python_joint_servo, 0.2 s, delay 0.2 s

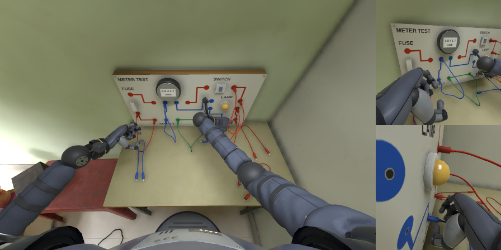R joints 36 0 -37 58 -32 -95 136, 643 -196 61, 51 -18 -84, -13 -98 13, 16, tips 17 25 106, 17 69 108, 6 43 74, -10 40 65, -21 39 59. L joints -15 51 -4 124 60 -31 30, 450 202 192, 19 -67 -72, -97 0 -26, 17, tips 17 -24 107, 17 -69 108, 6 -43 74, -10 -40 66, -21 -39 60. Torso joints 750. Base. Head 0 52. Camera 126 0 695, 62 0 -78, 0 -100 0
right.servo_j([0.626, -0.002, -0.654, 1.017, -0.565, -1.654, 2.381])
right.gripper.move(0.016)
right.move_thumb(0.017, 0.025, 0.106)
right.move_index(0.017, 0.069, 0.108)
right.move_middle(0.006, 0.043, 0.074)
right.move_ring(-0.010, 0.040, 0.065)
right.move_little(-0.021, 0.039, 0.059)
left.servo_j([-0.258, 0.881, -0.074, 2.170, 1.054, -0.540, 0.529])
left.gripper.move(0.017)
left.move_thumb(0.017, -0.024, 0.107)
left.move_index(0.017, -0.069, 0.108)
left.move_middle(0.006, -0.043, 0.074)
left.move_ring(-0.010, -0.040, 0.066)
left.move_little(-0.021, -0.039, 0.060)
torso.move(0.750)
base.move(0.000, 0.000, 0.000)
head.move(0.000, 0.901)

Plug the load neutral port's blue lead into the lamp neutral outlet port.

right.servo_j([0.536, 0.040, -0.669, 1.282, -0.589, -1.794, 2.298])
right.move_index(0.017, 0.070, 0.107)
right.move_middle(0.006, 0.044, 0.074)
right.move_ring(-0.010, 0.040, 0.066)
right.move_little(-0.021, 0.039, 0.060)
left.move_thumb(0.017, -0.025, 0.107)
left.move_little(-0.021, -0.039, 0.059)
head.move(-0.001, 0.901)
